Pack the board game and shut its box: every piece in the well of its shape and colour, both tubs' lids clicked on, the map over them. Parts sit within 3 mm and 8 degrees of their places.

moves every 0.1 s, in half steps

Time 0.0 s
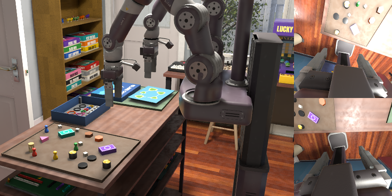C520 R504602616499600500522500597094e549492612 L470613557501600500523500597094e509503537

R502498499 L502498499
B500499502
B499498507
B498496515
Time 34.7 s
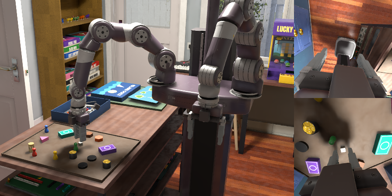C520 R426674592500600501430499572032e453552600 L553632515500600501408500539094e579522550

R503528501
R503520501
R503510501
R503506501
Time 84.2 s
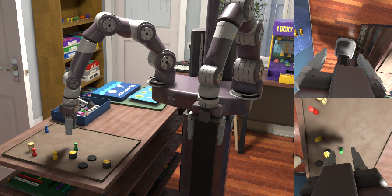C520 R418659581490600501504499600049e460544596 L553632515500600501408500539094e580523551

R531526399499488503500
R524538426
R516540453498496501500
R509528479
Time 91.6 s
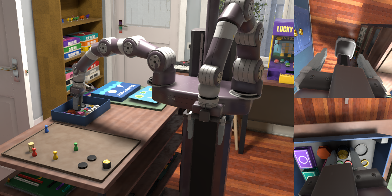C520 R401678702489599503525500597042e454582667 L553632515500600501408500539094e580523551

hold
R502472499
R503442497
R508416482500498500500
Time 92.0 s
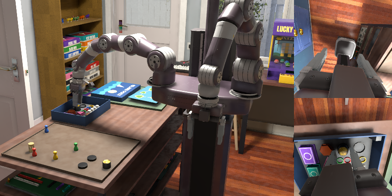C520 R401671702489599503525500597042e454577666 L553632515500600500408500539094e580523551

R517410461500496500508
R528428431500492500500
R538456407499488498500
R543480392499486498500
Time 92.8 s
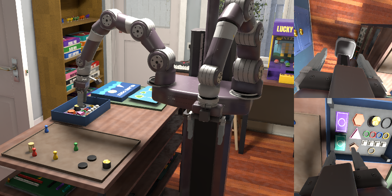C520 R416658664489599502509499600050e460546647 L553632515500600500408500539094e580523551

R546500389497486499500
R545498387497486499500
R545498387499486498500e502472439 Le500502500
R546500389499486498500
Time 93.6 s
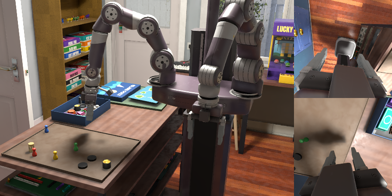C520 R433658618489599500490499599050e463536621 L553632515500600501408500539094e580523551

R545500387499486498500
R545498387498486501500
R547500386498486501500
R547500386500486500500
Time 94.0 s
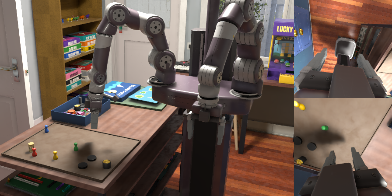C520 R442658595489599499480499598050e469535605 L553632515501600501408500539094e580523551

R550502387499486498500
R548502388497486499500
R546502389497486499500
R548504388497486499500
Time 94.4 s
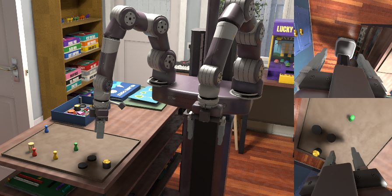C520 R451658572489599498471499596050e478537591 L553632515500600501408500539094e580523551

R548506388497486499500
R547516391497486499500
R543526399497488499500
R532538425497490499500
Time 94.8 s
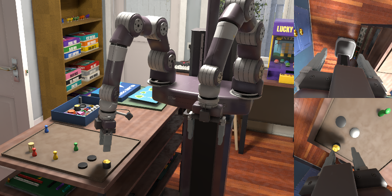C520 R459663550490599497462499593050e484542578 L553632515500600501408500539094e580523551

R521542451
R511530478498496501500
hold
R503500501
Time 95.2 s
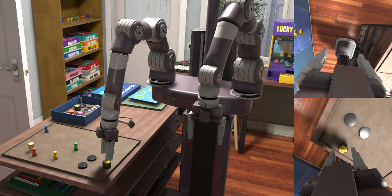C520 R461668546489599496460499592050e485548572 L553632515500600501408500539094e580523551

hold
R502502499
R502512499
R503524501
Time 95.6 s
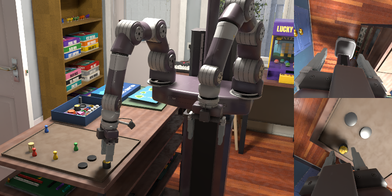C520 R461670545490599496460500592050e484549572 L553632515500600501408500539094e580523551

R501530502
R501530502
R501526502
R503518501
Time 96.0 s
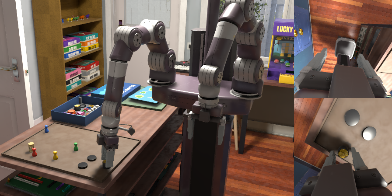C520 R461676545490599496460500592050e483554570 L553632515500600501408500539094e580523551

R503510501
R501506502
R501502502
hold
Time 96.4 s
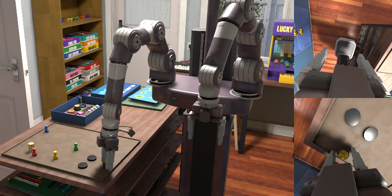C520 R461677545490599496460500592050e483556570 L553632515500600501408500539094e580523551

R503498501500500500479
hold
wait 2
R501498502500500500494
hold
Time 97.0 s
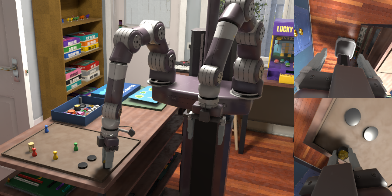C520 R461677545490599496460500592033e483556570 L553632515500600501408500539094e580523551

hold
hold
R503472501
R501444504
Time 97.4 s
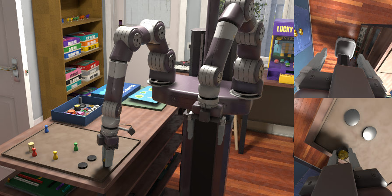C520 R461674545490599496460500592033e483554570 L553632515500600501408500539094e580523551

R495416515500504500500
R490406534500506500500
R481420566500510500500
R474446592502514499500
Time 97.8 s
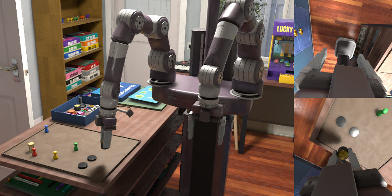C520 R458657555489599496465500594033e485539579 L553632515500600501408500539094e580523551

R468472608502518499500
R465488611502518499500
R464496614502518499500
R464498614501518502500
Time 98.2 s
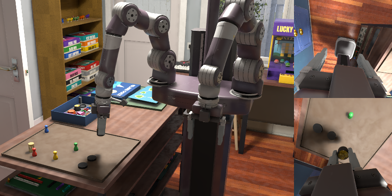C520 R451655578490599497477501597033e479534592 L553632515500600501408500539094e580523551

R464498614501518502500
R464498615503518501500
R464496614503518501500
R464498614502518499500
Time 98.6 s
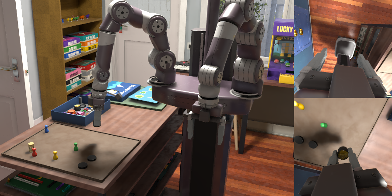C520 R443655601489599498490500599033e472533606 L553632515500600501408500539094e580523551

R464496614502518499500
R462498616501518502500
R463496618501518502500
R465498617503518501500
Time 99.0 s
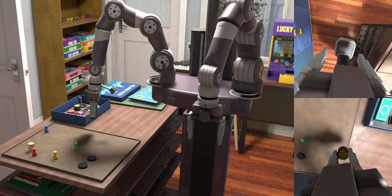C520 R435655624489599500502501600033e467533621 L553632515500600501408500539094e580523551

R465498617503518501500
R465500617503518501500
R464498615501518502500
R464498615503518501500
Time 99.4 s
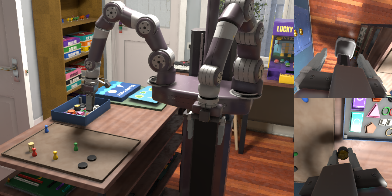C520 R428655647489599501515501599033e465536636 L553632515500600501408500539094e580523551

R464498615502518499500
R465500617502518499500
R464500615503518501500
R464498615503520501500
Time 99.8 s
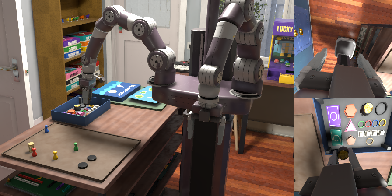C520 R420656671490599503527500596033e463542648 L553632515500600501408500539094e580523551

R464498615503520501500
R464500615501518502500
R464502615503518501500
R464504615503518501500
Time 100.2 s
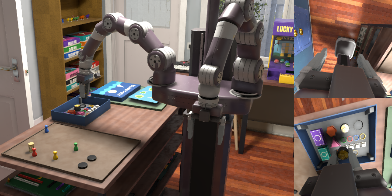C520 R413656694491599504540500592033e461551660 L553632515500600501408500539094e580523551

R465510613503518501500
R466520608503516501500
R475532583503512501500
R485540553503508501500
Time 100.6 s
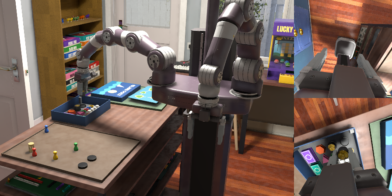C520 R407661714491600505549500587033e458569670 L553632515500600501408500539094e580523551

R494526524
R499510509501502502500
hold
hold
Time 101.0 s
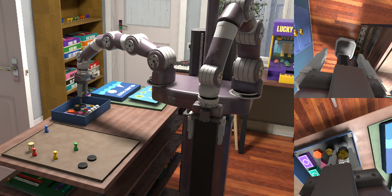C520 R406663716491599506550500587033e458575672 L553632515500600501408500539094e580523551

hold
hold
R501498497
hold
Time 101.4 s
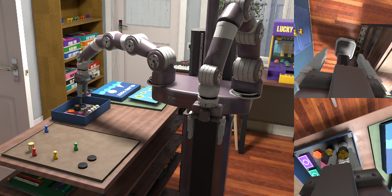C520 R406664716491599506550500587033e458575672 L553632515500600500408500539094e580523551

R501498497
hold
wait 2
R504516499
R505534496
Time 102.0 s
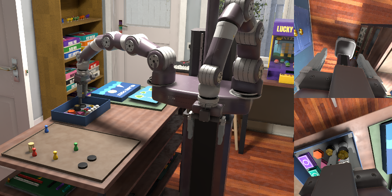C520 R406665716491599506550500587033e458576672 L553632515500600501408500539094e580523551

R503544497
R502544499
R502536499
R502526499
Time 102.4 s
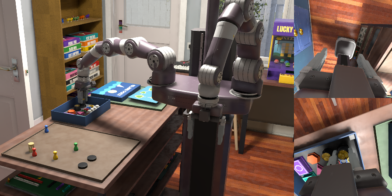C520 R406674715491599505550500587033e457584672 L553632515500600501408500539094e580523551

R502514499
R504510499
R502506499
R502506499500500500510
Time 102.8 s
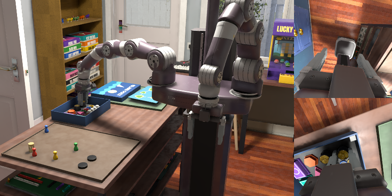C520 R406677715491599506550500587033e457586672 L553632515500600501408500539094e580523551

R501502497500500500509
hold
hold
R502498499
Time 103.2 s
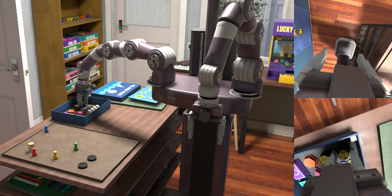C520 R406678715491599506550500587042e457587672 L553632515500600501408500539094e580523551

hold
hold
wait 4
R504496499
hold
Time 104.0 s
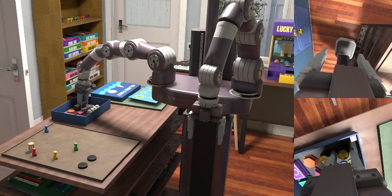C520 R406678715491599506550500587042e457587672 L553632515500600501408500539094e580523551

hold
hold
R502472499
R501442497
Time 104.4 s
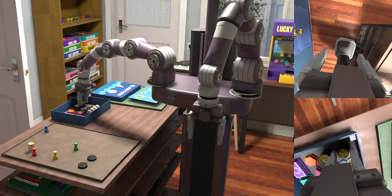C520 R406674716491599506550500587042e457585672 L553632515500600500408500539094e580523551

R498414484
R495408461501498502500
R487426430501496502500
R480456402501494502500
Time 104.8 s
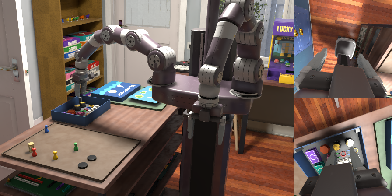C520 R404659705489599506548500588042e457567668 L553632515500600500408500539094e580523551

R476480387500492500500
R475492383500492500500
R477498382501492502500
R477498382501492502500
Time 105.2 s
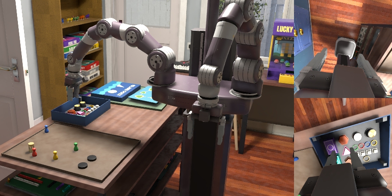C520 R399658682488599507543499590042e454557655 L553632515500600500408500539094e580523551

R477498382499492503500
R476498385499492503500
R476500385499492503500
R475498383501492502500
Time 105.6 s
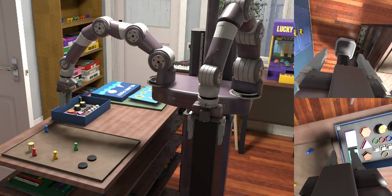C520 R393658658486599507538499592042e451554641 L553632515500600500408500539094e580523551

R477500382501492502500
R476498385499494503500
R474498386499494503500
R474498386499492503500
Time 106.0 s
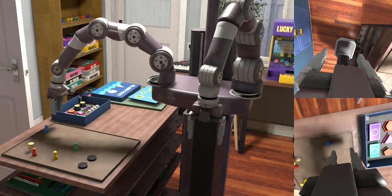C520 R388658633484599507534499594042e448554627 L553632515500600501408500539094e580523551

R476498385500492504500
R476498387500492504500
R476500387499492503500
R476500385499492503500
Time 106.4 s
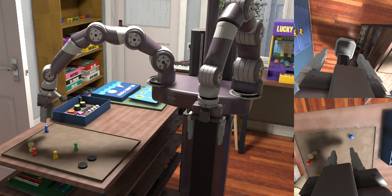C520 R382658609482598506529499596042e446557614 L553632515500600501408500539094e580523551

R476500385499492503500
R474504387499492503500
R475514389500492504500
R477524395500494504500
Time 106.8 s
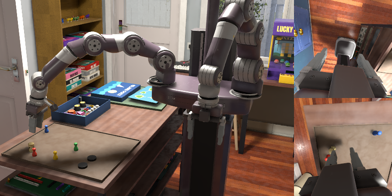C520 R377660586480598506524499597042e445565601 L553632515500600501408500539094e580523551

R483536421499494503500
R490542452
R496530480
hold
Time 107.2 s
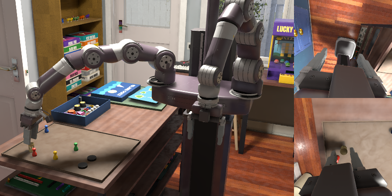C520 R375667576480598505522500598042e444577594 L553632515500600501408500539094e580523551

hold
hold
hold
hold
R501498504
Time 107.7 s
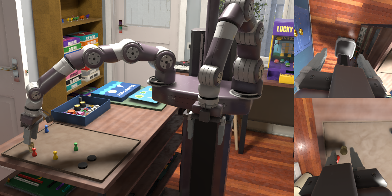C520 R375667576479598505522500598042e444577594 L553632515500600501408500539094e580523551

hold
hold
hold
R503514501
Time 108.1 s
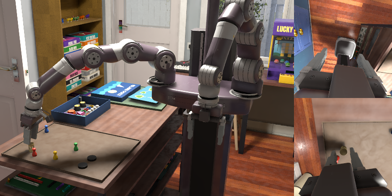C520 R375667577479598505522500598042e444577594 L553632515500600501408500539094e580523551

R503530503
R503534503
R503526501
R503514501
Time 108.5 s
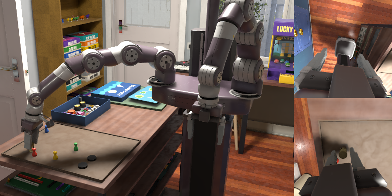C520 R375674577480598505522500598042e443583594 L553632515500600501408500539094e580523551

R503506501
hold
hold
R502498499500500500460
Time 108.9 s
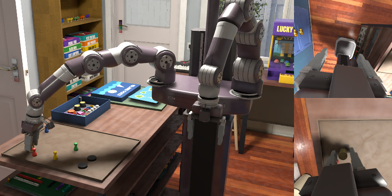C520 R375675577479598505522500598042e443584594 L553632515500600501408500539094e580523551

R503498501500500500460
R503496501500500500476
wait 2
R503498501
hold
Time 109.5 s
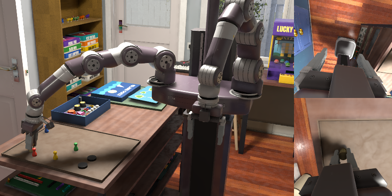C520 R375675577480598505522500598024e443584594 L553632515500600501408500539094e580523551

hold
R503474501
R505446502
R509416512
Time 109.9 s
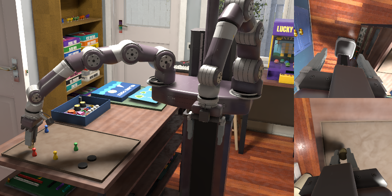C520 R375668577479598504522500598024e444579594 L553632515500600501408500539094e580523551

R517406527
R529418555500502500500
R541444581500504500500
R549468597
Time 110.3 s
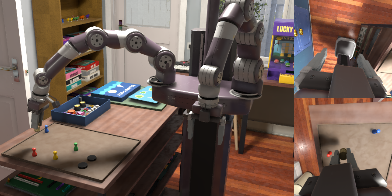C520 R381654589478597504523501597024e447560600 L553632515500600501408500539094e580523551

R552484602501504497500
R552494604501506497500
R552498602
R552500604502504499500
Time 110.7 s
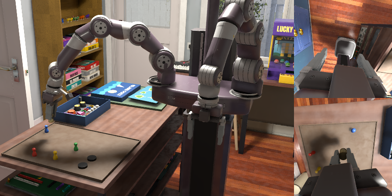C520 R390653610479598505525501597024e452549611 L553632515500600501408500539094e580523551

R552500604502504499500
R552498604502504499500
R552498604502504499500
R552500602500506500500
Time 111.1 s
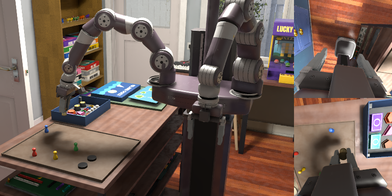C520 R401653631479598506528500596024e456543623 L553632515500600501408500539094e580523551

R550500603
R550500603502504499500
R550498605502504499500e516486561 Le500502500
R552498602502504499500
